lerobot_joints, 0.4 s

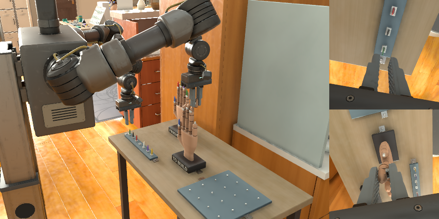R joints 115 8 -115 93 -68 23 76, 535 -81 293, 0 0 -100, -99 -14 0, 17. L joints 91 42 -124 126 -62 -19 87, 377 290 86, 0 0 -100, -99 -13 0, 15. Torso joints 789. Base. Camera -25 -1089 749, 36 85 -39, 92 -40 -1
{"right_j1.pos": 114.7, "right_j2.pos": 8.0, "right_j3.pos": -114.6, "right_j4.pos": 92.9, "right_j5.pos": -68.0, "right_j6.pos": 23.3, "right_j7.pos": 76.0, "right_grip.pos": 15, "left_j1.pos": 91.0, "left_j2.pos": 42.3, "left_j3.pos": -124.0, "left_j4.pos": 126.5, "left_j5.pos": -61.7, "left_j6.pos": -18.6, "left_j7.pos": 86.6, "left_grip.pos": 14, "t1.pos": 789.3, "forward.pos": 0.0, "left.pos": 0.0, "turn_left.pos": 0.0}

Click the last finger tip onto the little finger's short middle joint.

{"right_j1.pos": 110.7, "right_j2.pos": 7.8, "right_j3.pos": -115.7, "right_j4.pos": 92.7, "right_j5.pos": -66.5, "right_j6.pos": 19.3, "right_j7.pos": 76.0, "right_grip.pos": 0, "left_j1.pos": 91.0, "left_j2.pos": 42.3, "left_j3.pos": -124.0, "left_j4.pos": 126.5, "left_j5.pos": -61.7, "left_j6.pos": -18.6, "left_j7.pos": 86.6, "left_grip.pos": 14, "t1.pos": 789.3, "forward.pos": 0.1, "left.pos": 0.0, "turn_left.pos": 0.0}
